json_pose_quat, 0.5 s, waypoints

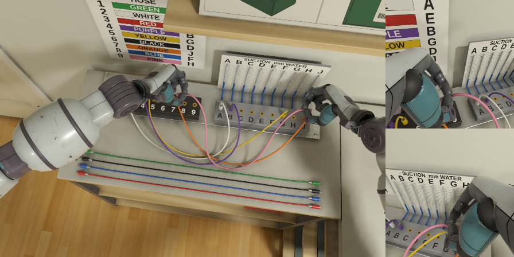R 917 -265 191, -1 56 -83, 100 2 0, 0, tips 22 49 134, 28 65 136, 9 56 78. L 910 95 191, 0 -54 -84, -100 -2 2, 0, tips 23 -49 134, 28 -65 136, 9 -56 79. Base. Camera 478 -9 1094, 34 6 -94, 16 -99 -1
{"right": {"position": [0.917, -0.265, 0.191], "rotation": [0.210, -0.669, -0.683, -0.205], "gripper": 0.000, "thumb": [0.022, 0.049, 0.134], "index": [0.028, 0.065, 0.136], "middle": [0.009, 0.056, 0.078]}, "left": {"position": [0.910, 0.095, 0.191], "rotation": [0.201, 0.687, -0.671, 0.194], "gripper": 0.000, "thumb": [0.023, -0.049, 0.134], "index": [0.028, -0.065, 0.136], "middle": [0.009, -0.056, 0.079]}, "base": [0.000, 0.000, 0.000]}

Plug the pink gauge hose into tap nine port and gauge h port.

{"right": {"position": [0.939, -0.252, 0.161], "rotation": [0.329, -0.625, -0.630, -0.322], "thumb": [0.028, 0.071, 0.120], "index": [0.033, 0.044, 0.120], "middle": [0.009, 0.056, 0.079]}, "left": {"position": [0.934, 0.048, 0.159], "rotation": [0.313, 0.640, -0.627, 0.315], "thumb": [0.028, -0.071, 0.120], "index": [0.033, -0.045, 0.122], "middle": [0.009, -0.056, 0.078]}}
